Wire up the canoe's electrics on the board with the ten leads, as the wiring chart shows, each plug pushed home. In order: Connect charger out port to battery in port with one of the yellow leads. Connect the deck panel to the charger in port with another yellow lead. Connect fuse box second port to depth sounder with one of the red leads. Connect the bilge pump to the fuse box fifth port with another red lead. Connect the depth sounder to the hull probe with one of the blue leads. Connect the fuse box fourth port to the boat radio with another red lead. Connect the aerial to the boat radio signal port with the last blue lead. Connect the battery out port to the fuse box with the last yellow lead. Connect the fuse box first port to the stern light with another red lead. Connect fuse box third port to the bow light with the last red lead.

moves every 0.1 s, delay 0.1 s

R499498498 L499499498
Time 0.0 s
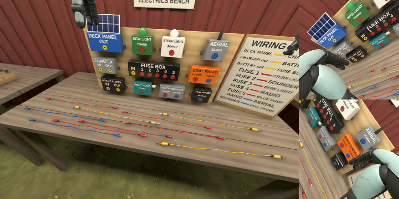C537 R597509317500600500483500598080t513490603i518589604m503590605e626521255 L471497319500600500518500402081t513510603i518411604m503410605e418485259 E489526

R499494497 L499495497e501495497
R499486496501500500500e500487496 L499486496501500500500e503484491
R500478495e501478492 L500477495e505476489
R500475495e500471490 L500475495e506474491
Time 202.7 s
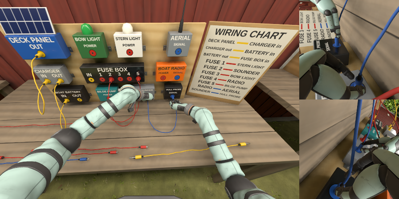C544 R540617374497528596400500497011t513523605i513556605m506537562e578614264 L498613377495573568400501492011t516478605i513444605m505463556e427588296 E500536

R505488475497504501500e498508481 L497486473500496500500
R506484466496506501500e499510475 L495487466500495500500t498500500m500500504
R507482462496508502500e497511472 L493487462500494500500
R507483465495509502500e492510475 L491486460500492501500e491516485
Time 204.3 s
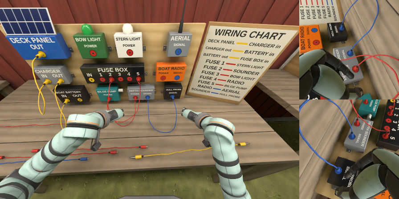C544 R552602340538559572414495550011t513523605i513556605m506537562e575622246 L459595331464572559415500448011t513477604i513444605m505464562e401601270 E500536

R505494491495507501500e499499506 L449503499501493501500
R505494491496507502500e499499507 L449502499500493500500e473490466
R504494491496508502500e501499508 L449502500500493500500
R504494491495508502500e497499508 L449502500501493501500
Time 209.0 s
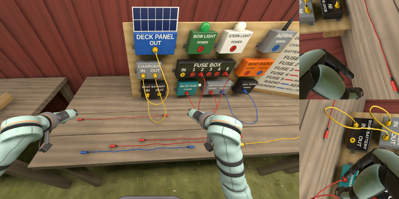C544 R557598331550570550430500571011t513523605i513556605m506537562e576620253 L409598332451571551429501430011t513477604i513444605m505464562e378590237 E500536

B498521499
B498514499
hold
hold
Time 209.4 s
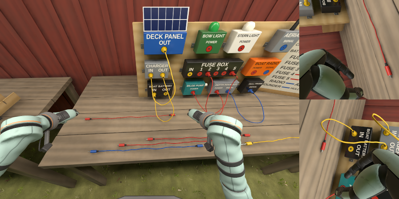C544 R557598331550571550430500571011t513523605i513556605m506537562e577620253 L409598332451571551429501430011t513477604i513444605m505464562e378590237 E500536

hold
hold
hold
hold
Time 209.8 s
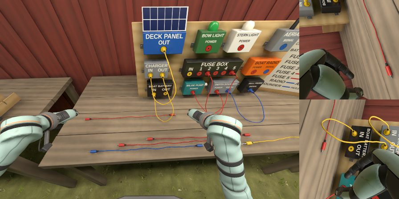C544 R557598331550571550430500571011t513523605i513556605m506537562e575620253 L408598332451571551429500430011t513477604i513444605m505464562e376590236 E500536

hold
hold
hold
hold
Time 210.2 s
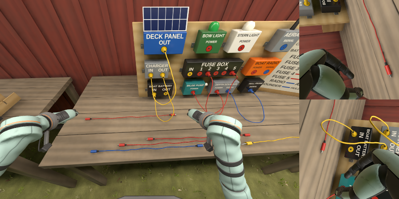C544 R557598331550571550430500571011t513523605i513556605m506537562e575620253 L408598332451571551429501430011t513477604i513444605m505464562e377590236 E500536

hold
hold
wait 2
R499501502500502500500t500499500 L501501501500498500500t500501500i500499500
R496504506500505500500 L501504504500495500500
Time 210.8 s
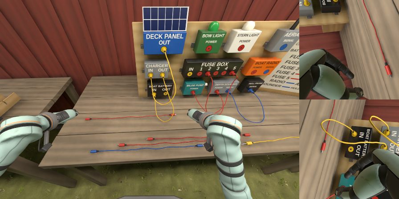C544 R557598331550571550430500571011t513523605i513556605m506537562e575620253 L408598332451571551429500430011t513477604i513444605m505464562e377590236 E500536

R493509511500508500500 L501508508500492500500
R489514515500511500500e495498509 L501513512500488500500
R486517519500514500500e496495514 L501516515500485500500
R485519522500516500500e494494519 L501519516500483500500
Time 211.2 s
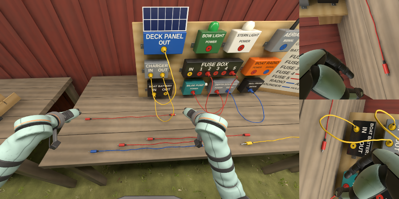C544 R554602336556571543439500579012t513522605i513556605m506537562e572620256 L408603336445571544438500422012t513478604i513443605m505464562e381595241 E500536

R484520523501517500500e494491523 L501520517500483501500
R484521524501517501500e493489526 L501519517500482501500
R484520524500516501500e490487528 L502519517501482500500
R484520523500516501500e487485529 L502520518501482500500
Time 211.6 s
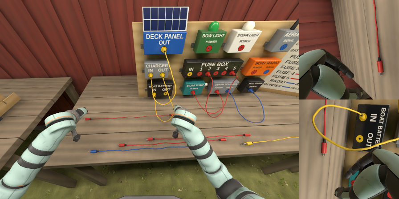C544 R547612346565570528461500592012t513522605i513556605m506537562e569616265 L408612343435571527461500408013t513478604i513443605m505464562e393605250 E500536

R485520523500517501500e482485527 L501520518500483501500
R486520523500516500500e475486523 L501519516500484501500
R487519519500513500500e475487517 L501519513500486500500
R490518514500510501500 L501517510500489500500
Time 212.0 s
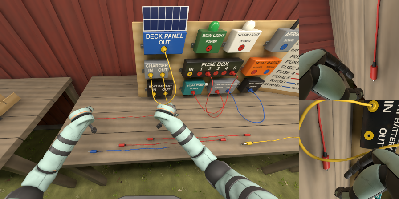C544 R540621356571570510486500599012t513522605i513556605m506537562e561610276 L408621350430571510486500401013t513478604i513443605m505464562e405610259 E500536

R494517508501507501500 L500516506501493500500
R497516503501504501500 L500515503501496500500
R499513501 L501512501
R500510500 L501510499
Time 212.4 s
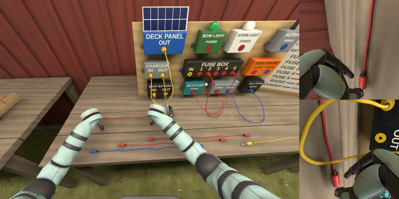C544 R537630360571570502498499600012t513522605i513556605m506537562e554607280 L408630353429571501498500400013t513478604i513443605m505464562e411611263 E500536

R501507499 L501507499
R501504499 L500503499
hold
L501500499t501499500
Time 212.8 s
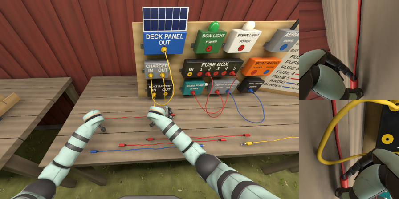C544 R537633361571571502498499600012t512522605i512556605m506537562e554607280 L408633354429571501499500400013t512478604i513443605m505464562e411611262 E500536

Lt501493499i501506499m500500499
Rt502500500 Lt502487497i502512497m500500497
Lt502484496i502515496
Ri501500500 Lt501492497i501510497m500500497
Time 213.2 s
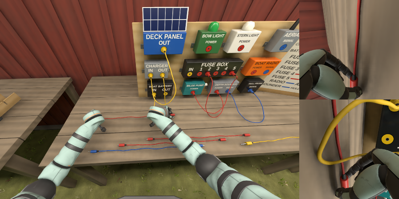C544 R537633361571571502498499600012t511522605i512556605m506537562e554607280 L408634354429571501499500400005t513473603i513446604m505464561e411611263 E500536

Rt503500500 Lt500502500i500501500m500500497
Lt500506501i500496501
hold
Ri500501500 Lt500502501m500500501
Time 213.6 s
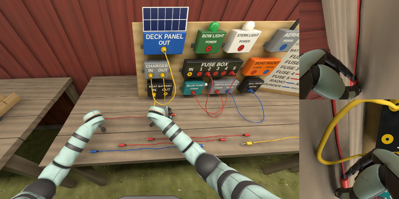C544 R537633361571571502498499600012t512522605i513556605m506537562e554607280 L408634354429571501499501400005t513473603i513448604m505464557e411611263 E500536

Lt500502501m500500503
hold
Rt503500499
Lm500500501
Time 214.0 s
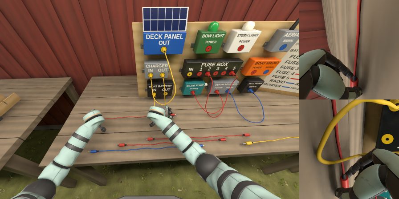C544 R537633361571571502498499600012t512522604i513557605m506537562e554607280 L408634354429571501499500400008t512476604i513447604m505464559e411611263 E500536

Rt503502500i501499500 Lt501499500i500499501m500500501
R501500500t501503500i500496500 L500499500t501493498i500504499
R501499501500500500500 L500498501t502486496i502511497m500499498
R501498501t500504500i500495500 Lt502481493i502517493m500500497
Ri501495500 Lt501489496i501511496
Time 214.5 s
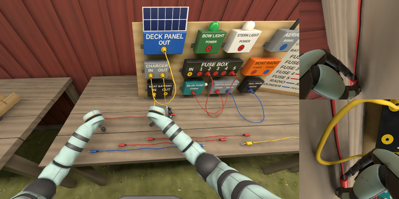C544 R537633361571571502498499600009t512523604i513554605m506537562e554606280 L408633354429571501499500400002t513471603i514449604m505463559e411611263 E500536

Rt501503500i501495500 Lt501491497i502509497m500500497
Rt500503500i500495500 Lt501496499i501504499
R501499498t500503500i500494500 Lm500500497
Rt501505499i501494498 L501498499
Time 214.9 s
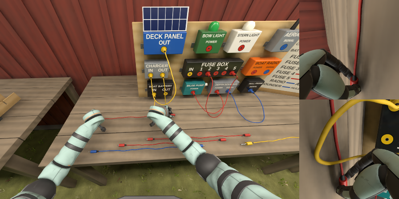C544 R537633361571571502498499600005t513526604i513550606m506537562e554606280 L408633354429571501499500400003t513471603i514449604m506463556e411611262 E500536

R500497499t501513497i502486495m500500498 L502496499t500494499i500506499m500500498
R499494498t502518494i504481492m500500497 L503492499
R497489494 L506489494
R495487487t502518494m500500497 L508487487t501493498i501508498m500499499
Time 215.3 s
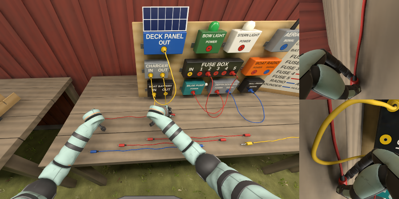C544 R537632361571571502498499600003t513527605i513548606m506537560e554606280 L409632353429571501498500400003t512471604i513449605m506463554e411611262 E500536

R493488477 L511488477
R491489467t502519493i504481492m500500497 L513489467t501491497i501509497
R491491459t502521492i504479491e495516475 L514491459t501489497i502510497e505513473
R492493454m500500497e496517471 L515493454t501487496i502513496e505512469
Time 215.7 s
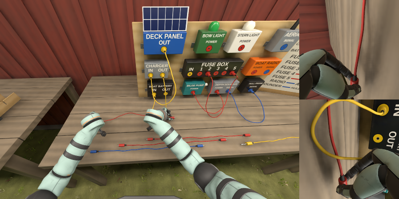C544 R533627349570571503497499600002t513527605i513548606m506537557e552611273 L413627342430571502498501400003t513471604i513449605m506463553e413615256 E500536

R492489457t502521492i504479490e496513476 L514489458t502485495i503514494
R494481465e497507486 L511481465t502484494i503517493
R498473476500500499500t502522492i504478490m500501498e499501497 L510473477499500501500t502482493i503518492
R501466487500498499500e500497506 L511466487499502501500
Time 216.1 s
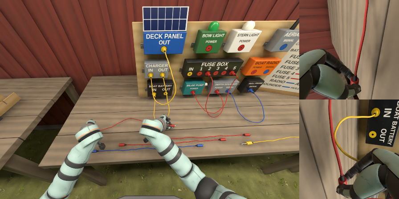C544 R530621333570571503497499600002t512527605i514547606m506537554e551617264 L418621326430571502498501400002t513471604i514450605m506462553e416620244 E500536

R506465495499494500500e504496509 L516464495500505500500
R511467498499491500500e509497509 L523467499500509500500
R516473499499488500500 L531472502499512500500t502483494i503516494
R519478500499484500500 L537477502499515500500t502489496i502510496
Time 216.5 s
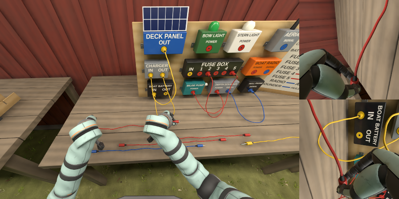C544 R533607331570571510486499599003t512528605i514548606m506538553e553615266 L426607324430571509487500401002t512471604i513450605m506462553e424621249 E500536

R521480501500482501500 L540480502499517500500t502493498i501507498
R521481500500482501500 L540481503500517500500t502492497i501508497
R521482500499483500500 L540482503500517499500t501493498i501508498e518496517
R521482501499483500500e534492504 L540482503499517499500e520495517
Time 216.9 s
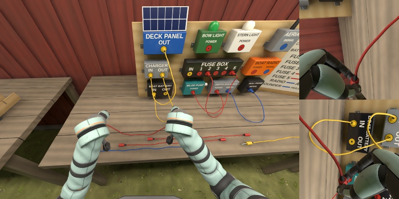C544 R541599332564572528460500592003t512528605i514548606m506538553e565615268 L444599326435571526463499407003t513471604i514449605m506462553e433620256 E500536

R520482501499482500500 L539481503499517499500t501490497i501509497e522494517
R521481500499482501500 L539481503499517499500t501492497i501508497
R522481500500482501500 L539481503500517499500
R521481500500482501500 L540481503500517499500t501492498e519490518
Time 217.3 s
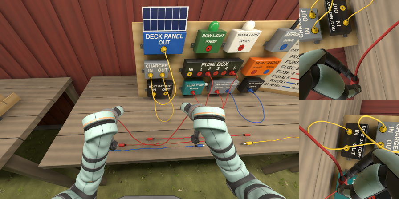C544 R550591333553573543436501577003t512528605i514548606m506538553e580611269 L462591328444572540440498420003t513471604i514449605m506462553e443618263 E500536

R520481501499482500500 L539482503499517499500e512487522
R520482501499483500500 L538482503499517499500e504485525
R519483501500484501500 L534483503500516499500t501489496i501510496e498484526
R516485500500486501500 L529485502500514499500t502486495i502512495e493484526
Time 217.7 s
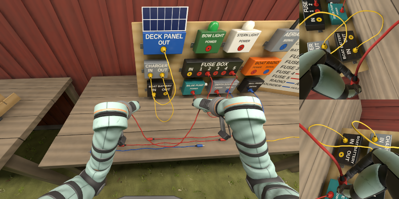C544 R558584334539573555418501557003t512528605i514548606m506538553e594606268 L479584330457573553422498438003t513471604i514450605m506462553e450612272 E500536

R511488500500490500500 L521489501499510499500t502485494i502514495e492486521
R507492500500493500500 L513492500499507499500t502483494i503516494e494490514
R503495499 L505495500t502484494i502515494
Lt501491497i501510497
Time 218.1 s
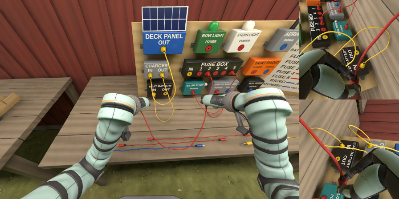C544 R563580335530574560411500545003t512528605i514548606m506538553e600602266 L488580331465574557414498449002t513470604i514450605m506462553e448606281 E500536

Lt501493498i500507498
hold
hold
hold
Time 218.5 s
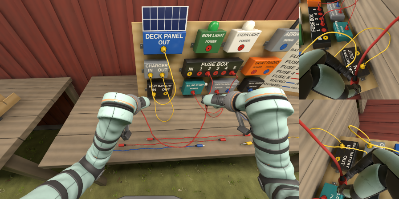C544 R563580335531574560411500545003t512528605i514548606m506538553e601602266 L488579331465574557414498449003t513471604i513449605m506462553e448606281 E500536

hold
R497498500 L497499499
hold
hold
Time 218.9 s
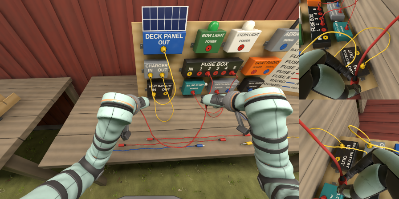C544 R563580335531574560411500545003t512528605i514548606m506538553e600602266 L488580331465574557414498449003t513471604i513449605m506462553e448606281 E500536

hold
hold
hold
hold
B500498500
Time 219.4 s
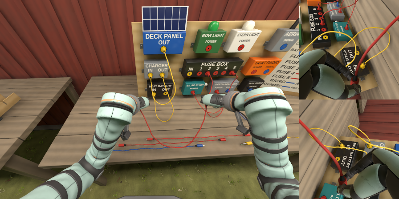C544 R563580335531574560411500545003t512528605i514548606m506538553e600602266 L488580331465574557414498449003t513471604i513449605m506462553e448606281 E500536

B501491500
B502482500
B502473501
B503465501
